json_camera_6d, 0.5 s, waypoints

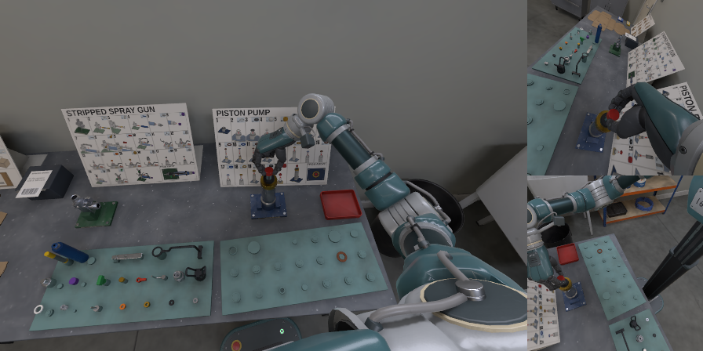R 17 -15 688, -2 74 68, -99 -9 8, 17, tips 15 31 124, 24 62 125, 6 64 125, -10 40 63, -21 39 57. Base. Head -15 55. Camera 783, 0 -57 -82
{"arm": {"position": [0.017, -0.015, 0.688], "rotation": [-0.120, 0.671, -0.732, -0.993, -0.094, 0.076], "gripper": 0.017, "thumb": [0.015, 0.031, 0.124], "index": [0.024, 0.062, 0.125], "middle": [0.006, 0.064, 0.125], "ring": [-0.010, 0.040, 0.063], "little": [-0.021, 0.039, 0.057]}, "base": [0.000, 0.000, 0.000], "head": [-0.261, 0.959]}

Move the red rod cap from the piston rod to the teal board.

{"arm": {"position": [0.017, -0.028, 0.671], "rotation": [-0.119, 0.671, -0.732, -0.993, -0.093, 0.076], "gripper": 0.002, "thumb": [0.018, 0.057, 0.114], "index": [0.022, 0.049, 0.121], "middle": [0.005, 0.051, 0.120], "ring": [-0.010, 0.041, 0.058], "little": [-0.021, 0.040, 0.053]}, "base": [0.000, 0.000, 0.000], "head": [-0.260, 0.959]}
